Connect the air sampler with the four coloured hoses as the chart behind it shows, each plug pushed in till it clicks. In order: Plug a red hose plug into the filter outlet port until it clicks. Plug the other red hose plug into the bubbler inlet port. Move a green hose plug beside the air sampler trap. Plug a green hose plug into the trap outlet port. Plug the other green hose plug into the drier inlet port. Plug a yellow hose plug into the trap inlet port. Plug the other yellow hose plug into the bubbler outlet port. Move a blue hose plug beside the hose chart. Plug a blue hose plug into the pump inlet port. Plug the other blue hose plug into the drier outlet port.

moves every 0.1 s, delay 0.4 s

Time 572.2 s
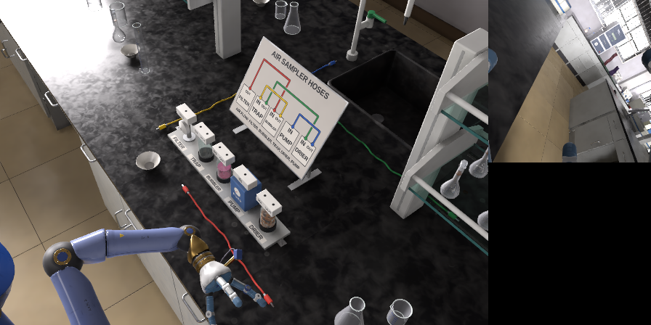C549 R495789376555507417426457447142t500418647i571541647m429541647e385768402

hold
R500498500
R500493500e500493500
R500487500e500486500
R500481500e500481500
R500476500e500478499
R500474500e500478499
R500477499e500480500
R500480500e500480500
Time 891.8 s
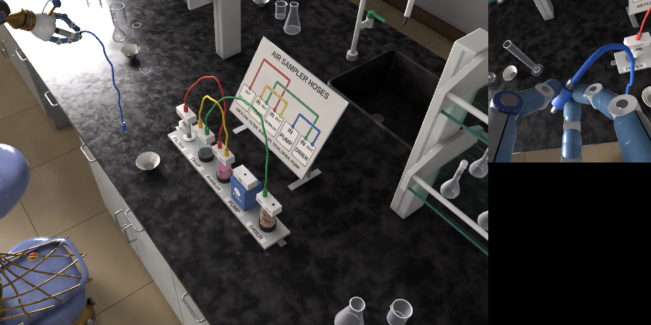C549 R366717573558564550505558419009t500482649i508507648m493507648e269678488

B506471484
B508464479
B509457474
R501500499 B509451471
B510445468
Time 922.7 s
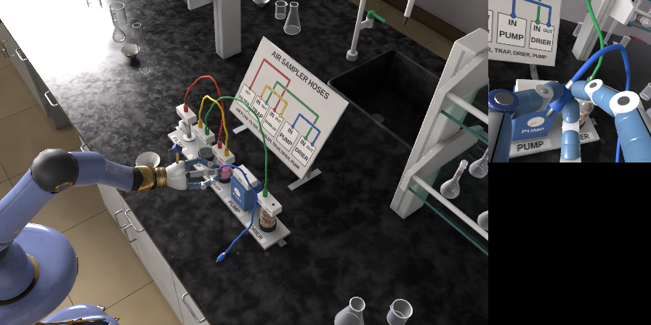C549 R479776480597515522519519404011t500484646i512504647m491507648e394703422

R527513508497504497500
R518510503
R509505501500499499500
hold
hold
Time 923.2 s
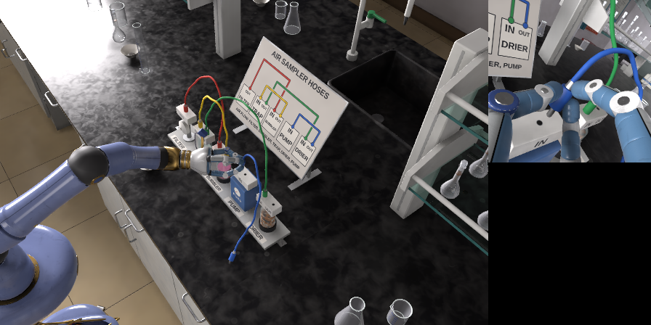C549 R497780493600503492491500400011t500484646i512504647m491507648e403724444

hold
hold
R495506501496500495500
R490512501493500491500
R493512501494500492500
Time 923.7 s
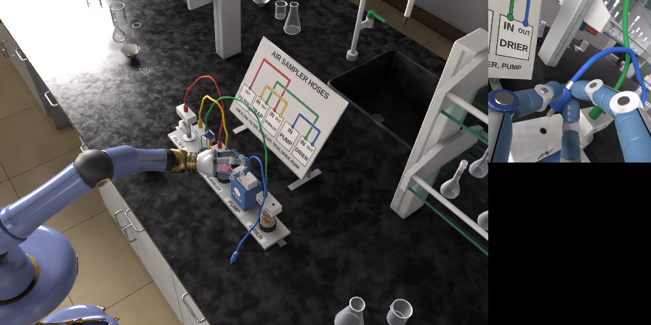C549 R501783493600502492492500400011t500484646i512504647m491507648e405729445

R499509499496500495500
R502507498
R503505499499500500500
R502503499500500502500
R501503499500500505500i491500498
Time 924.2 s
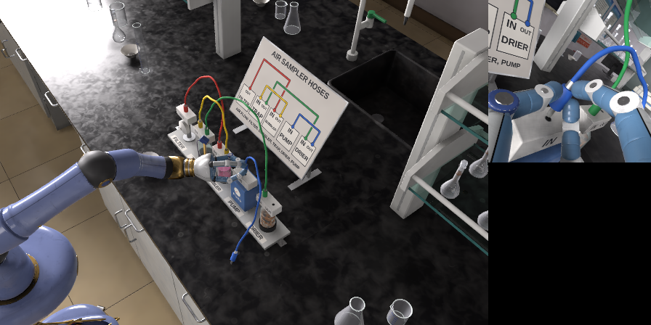C549 R498786493599492492492494401011t500484646i512504647m491507648e405734449

R502502500500500506500i487499497
R502503500500500506500i483499495
R501504501500500505500t500517491i483495493m507483492
Rt500514492i483489490m509482491
R500506501500499500500t500513493i484484488m510481491
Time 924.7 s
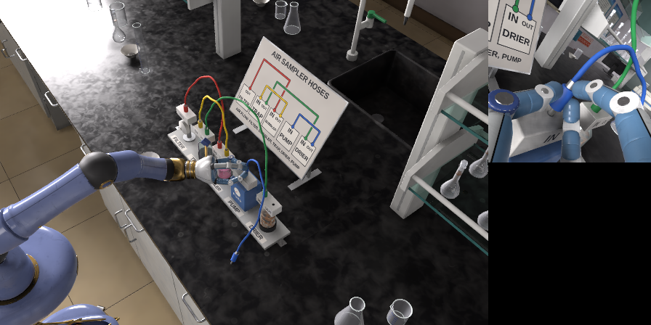C549 R499788493600494493492492401011t500484646i512505648m491508648e406735449

R499507502499499497500
hold
R499506502500500500500i499493497
Ri498489495
Ri499486494
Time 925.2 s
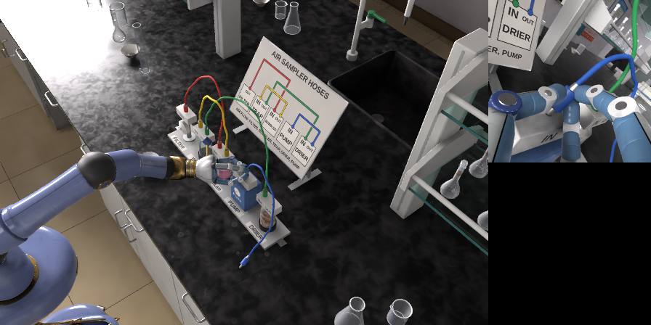C549 R499788492600497492492491401010t500488645i508509649m488509649e406733448

Ri497482492
Ri493479490m507482492
Rt500516492i489477488
hold
hold
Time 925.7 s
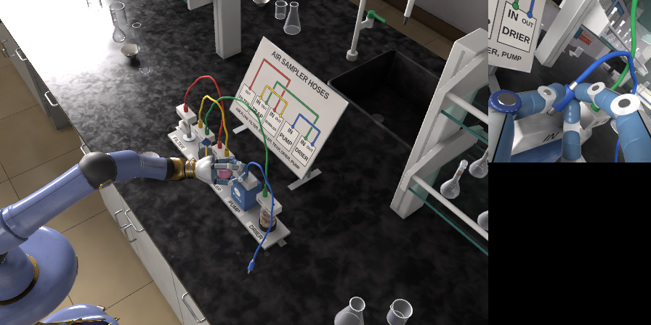C549 R499788493600495492492491401011t500487645i510509648m490509649e406735448

hold
hold
hold
hold
hold
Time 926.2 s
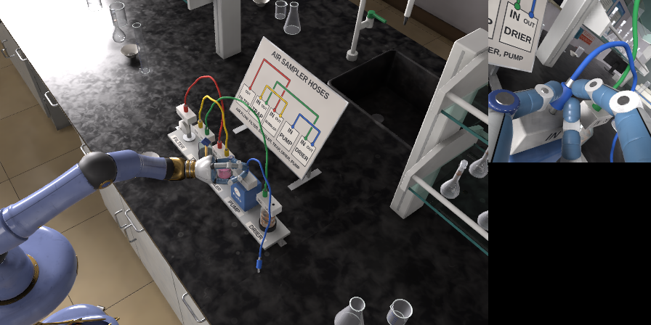C549 R499789493600496492492491401011t500483647i513504648m493507648e406735449

hold
hold
hold
hold
hold
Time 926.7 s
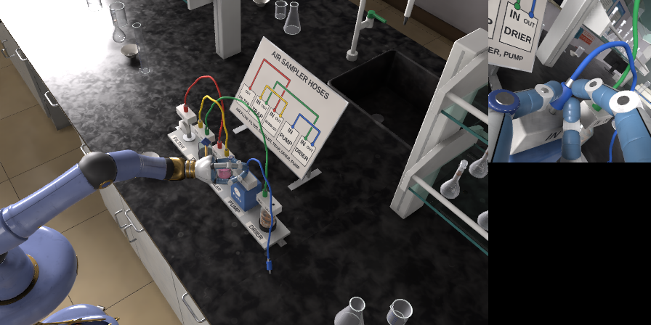C549 R499789493600496493492492401011t500483647i513504648m493507648e406735449

hold
hold
R501504500499500498500
R500503501499500496500
R500503501499500496500
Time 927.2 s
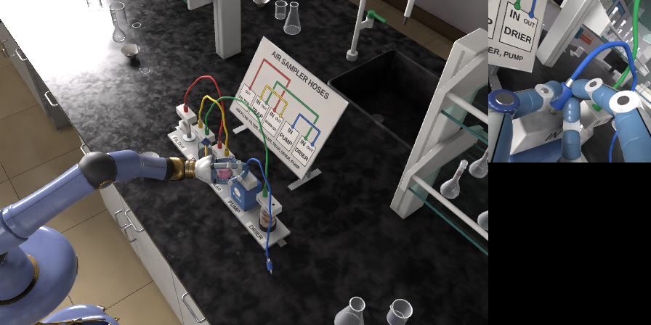C549 R499789493600496493492492401011t500483647i513504648m493507648e406735449

R500502501500500496500
R501502501500500499500
R502502501500500503500
R502502501500500505500
R502502500500500505500
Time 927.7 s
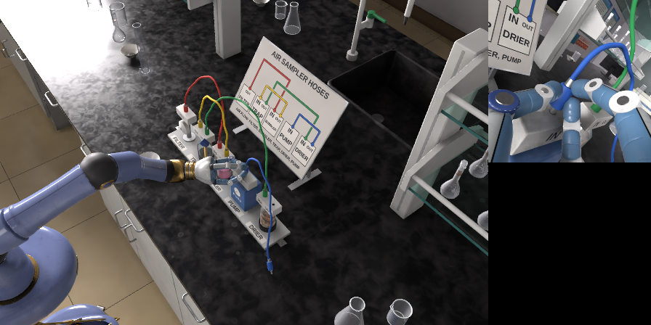C549 R499789493599491492492491401010t500483647i513503648m493507647e406737450

R502502500500500505500
R503502500501500505500
R503503500501500506500
R502503500500499505500i492501498
R502503500499499502500i487502496
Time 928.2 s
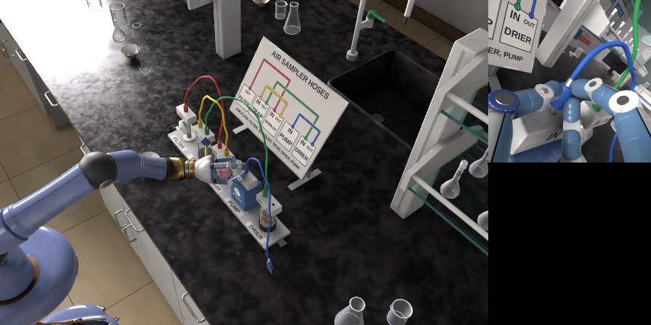C549 R499789493600495492492491401011t500483647i513503648m493507647e405735449

R501504501499500499500i481502494
R500505501498500497500t500516492i479499492m505482493
R500505501498500497500t500514493i480495490m507481492
R500505502499500498500t500512494i480490488m509480491
hold
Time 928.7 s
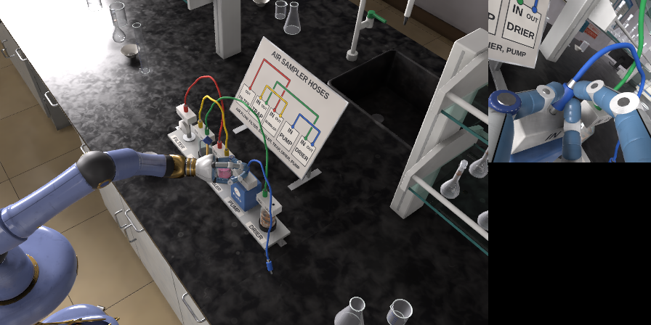C549 R499789493600501493493491401010t500485646i512506649m492508648e405732447

Ri506492500
Ri506493501
R501504502
Rt500514493i506489500m507481492
Ri507484498
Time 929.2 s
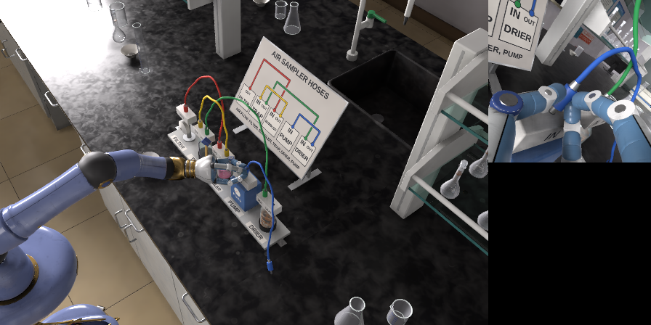C549 R499789493600496492492489401008t500487646i501511646m490509649e405735449

Ri505484497m506482493
hold
hold
hold
hold
